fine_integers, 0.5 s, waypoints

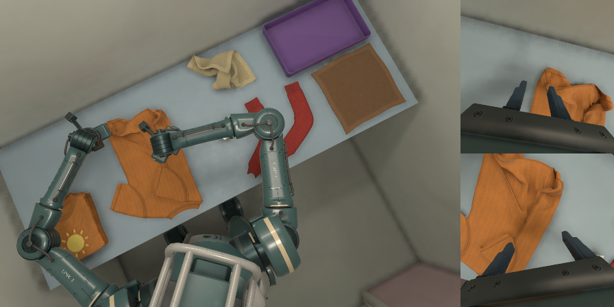R 464 -53 919, 18 1 -98, 58 -81 9, 96. L 615 152 896, 33 1 -94, 0 -100 -1, 42. Base. Camera 207 -154 2061, 12 -6 -99, -45 -89 0
46365,-5293,91902,29361,9566,2727,9600,61493,15171,89613,-30826,46,-5294,4241,0,0,0

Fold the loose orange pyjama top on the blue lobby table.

58393,-6791,87755,25442,15651,3762,9600,64294,13069,85736,-30682,71,-5916,4241,-2,-26,-1
